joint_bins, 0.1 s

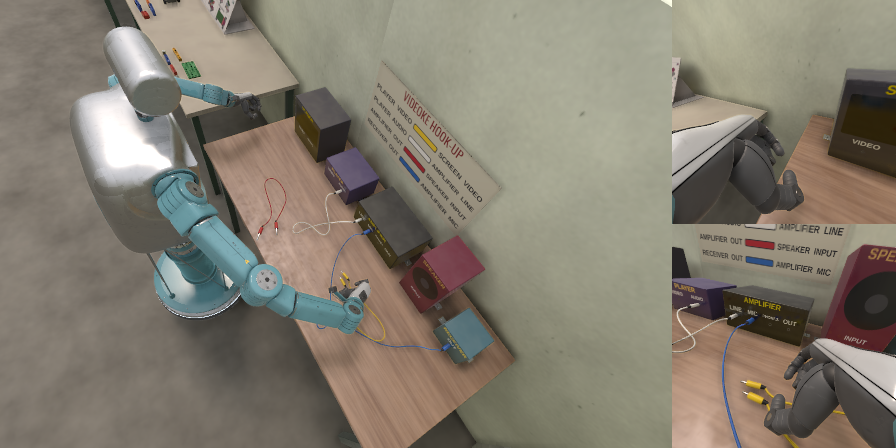R joints 47 71 -59 40 147 -60 -49, 455 -580 58, 1 53 -85, 100 -3 0, 15, tips 17 26 107, 17 68 108, 7 44 74. L joints 20 59 -33 128 11 -65 115, 501 275 115, 45 -45 -77, -71 -71 0, 15, tips 17 -26 107, 17 -68 108, 6 -43 74. Torso joints 290. Base. Camera 76 -820 1196, 35 37 -86, 85 -51 13

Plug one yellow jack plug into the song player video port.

128 128 128 128 128 128 128 40 128 128 128 128 128 128 128 128 128 128 128 128 128 128 128 128 39 128 128 128 128 128 128 128 128 128 128 128 128 128
